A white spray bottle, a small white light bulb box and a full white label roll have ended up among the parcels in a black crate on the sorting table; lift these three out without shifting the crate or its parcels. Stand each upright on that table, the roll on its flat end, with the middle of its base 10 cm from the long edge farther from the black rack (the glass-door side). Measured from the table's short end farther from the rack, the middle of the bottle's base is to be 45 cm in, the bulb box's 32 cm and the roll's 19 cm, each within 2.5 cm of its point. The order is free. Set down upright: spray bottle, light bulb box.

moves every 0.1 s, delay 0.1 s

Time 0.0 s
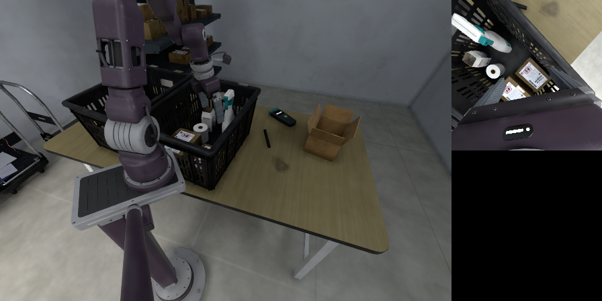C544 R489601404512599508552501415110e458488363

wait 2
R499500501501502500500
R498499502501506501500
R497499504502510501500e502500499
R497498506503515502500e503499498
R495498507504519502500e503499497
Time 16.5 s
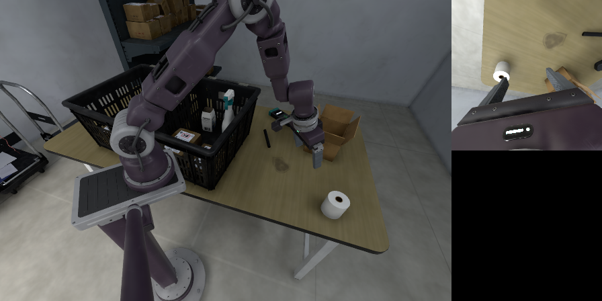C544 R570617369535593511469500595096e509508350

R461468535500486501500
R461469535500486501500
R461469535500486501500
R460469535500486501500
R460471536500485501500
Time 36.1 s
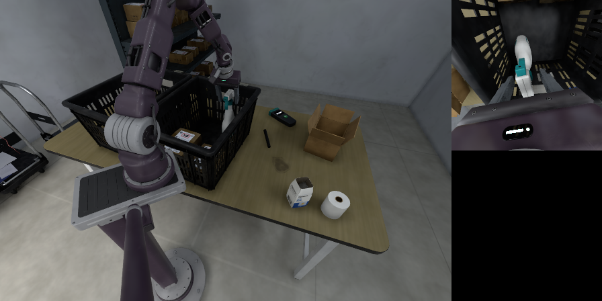C544 R505613447510595530405501530065e471506388

R500509502
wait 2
R500500500
hold
R500500500500500501460
R500500500500500501460
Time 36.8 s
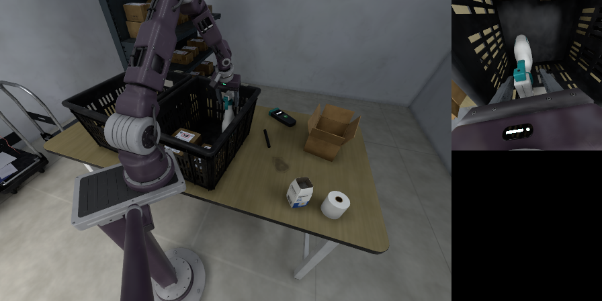C544 R505616447510595530405501530065e473508390

R500500500500500500460
R500500500500500500460
R500500500500500500464
hold
hold
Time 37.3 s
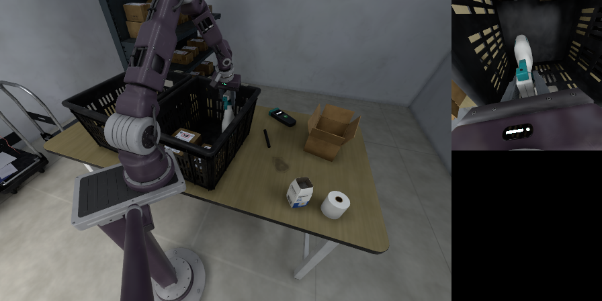C544 R505616447510595530405500530033e473508390

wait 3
R500493500e499496497
R500484500
R500470500
R500455500
R501446498
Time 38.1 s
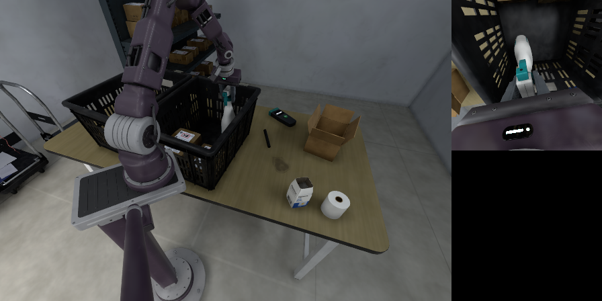C544 R505609447509595529405500530033e471506389

R503441497
R503440495e489481478
R504440493
R505440490
R506441489
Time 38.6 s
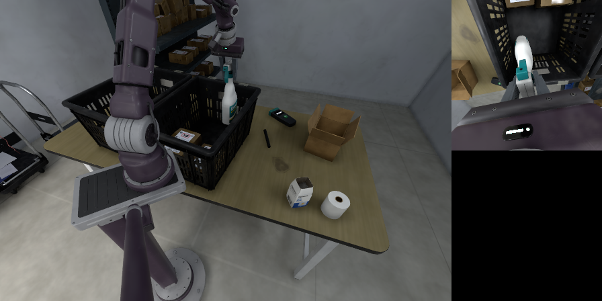C544 R506581444509595529405500530033e463497379

R507440488
R506441487
R506446487
R505452489
R504464493
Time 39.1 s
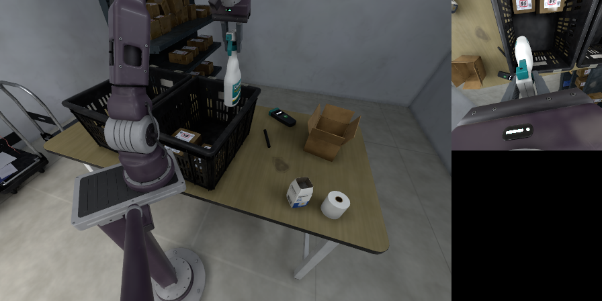C544 R509554437509595529405500530033e462492371

R503475496
R502486498
hold
hold
hold
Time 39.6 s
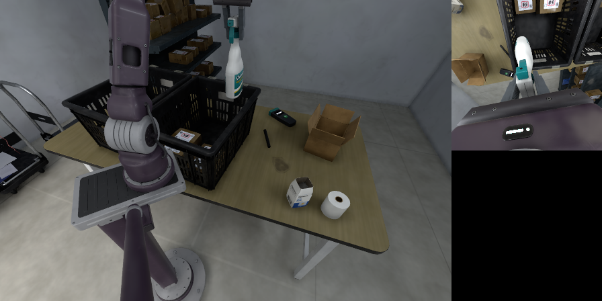C544 R510546436510595530405500530033e462491369

R504496494500501500500
R509495486500502500500
R518493474501505499500
R524493464501508499500
R529494455500511500500
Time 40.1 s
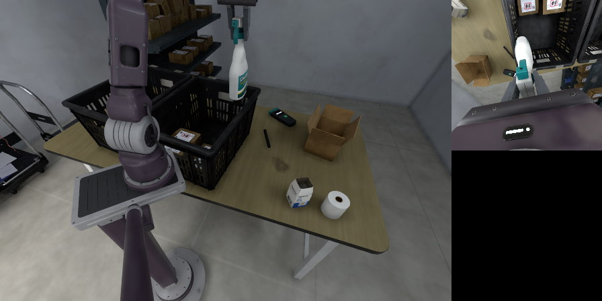C544 R515544429512595530406500535033e463489366

R531498451499513500500
R531504449499515500500
R529510449499516500500
R526517449500517500500
R524524450500518500500
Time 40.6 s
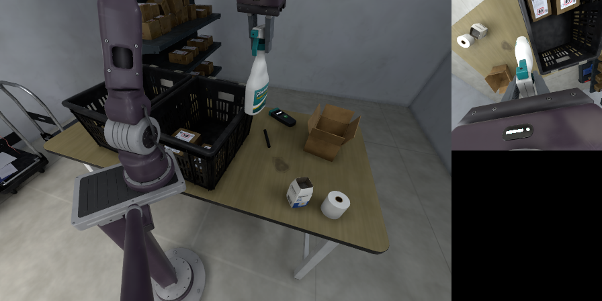C544 R530547404518595526417500556033e464486356

R519532453499519500500
R515538456498519501500
R510543461498518501500
R507545464499518501500
R505548468499517501500
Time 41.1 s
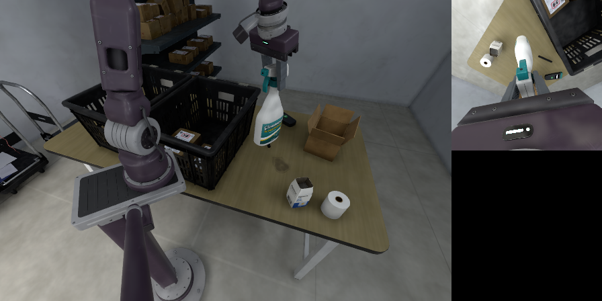C544 R538566383526595520439500579033e464485350

R503550471499517501500
R502551472499515501500
R502550473499514501500
R502546476499511501500
R501541481499508500500
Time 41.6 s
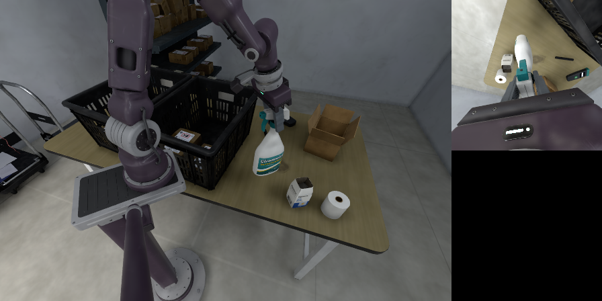C544 R540592369530595513462500592033e471487354

R501536486500505500500
R499530490499503501500e525509499
R496526493e518512516
R496524496e513515530
R496522497e512516531
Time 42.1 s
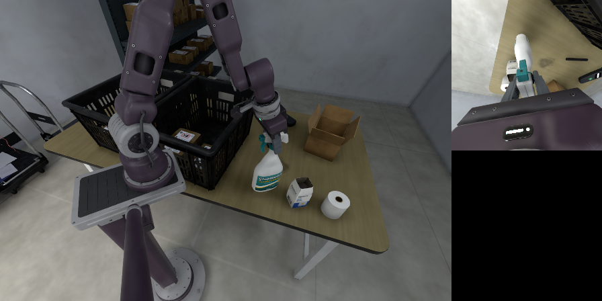C544 R541608363531595511468499595033e483492355

R497519499e510516526
R498516500e510514521
R498513500e509512515
R499509500e507509510
R499504501e503504504
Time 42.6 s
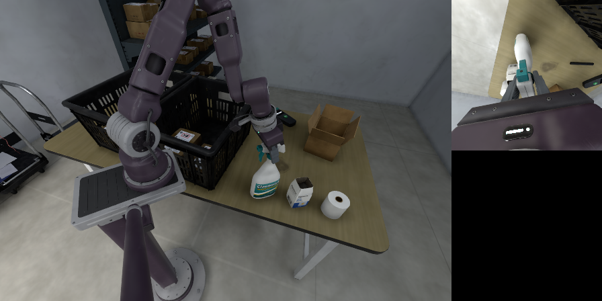C544 R540617363530595510468500595033e488500369

Re501501500
hold
hold
R500498500
hold
hold
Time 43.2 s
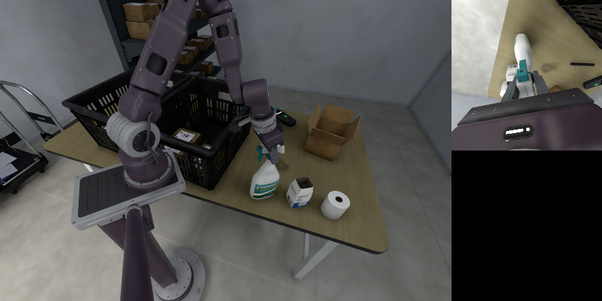C544 R540617363530595510468500595033e489501370

hold
R500500500500500500532
hold
hold
hold
hold
